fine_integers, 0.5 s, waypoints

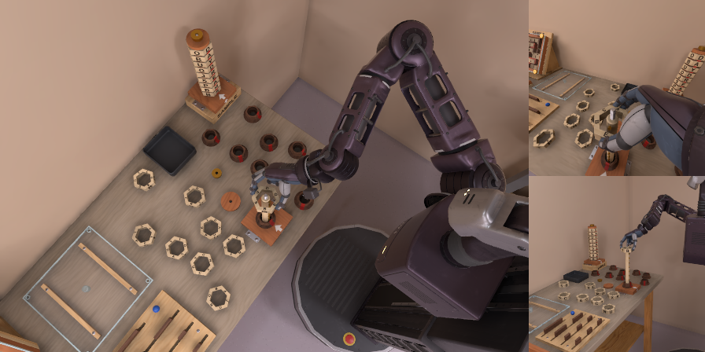R 403 95 240, -4 58 -81, 100 4 -2, 53, tips 13 6 105, 20 72 106, 5 72 105, -9 35 47, -18 35 43. Base. Camera 265 278 1083, 20 -25 -95, -79 -61 0
40273,9519,24018,-18267,-18822,-5704,5324,1265,605,10474,2014,7198,10553,547,7180,10525,-868,3510,4746,-1819,3474,4314,0,0,0

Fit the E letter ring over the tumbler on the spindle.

40265,9585,9507,-18351,-18739,-5735,3879,1343,2022,10370,1904,6529,10544,528,6329,10415,-885,3528,4724,-1769,3395,4371,-2,-1,0
